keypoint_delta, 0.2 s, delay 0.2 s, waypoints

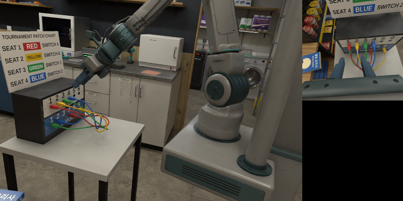R -227 216 736, -65 75 13, 24 3 97, 40. Base. Camera 453, 3 33 94, 100 -10 0

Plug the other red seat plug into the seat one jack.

R545473498490490504490490504 B500500500
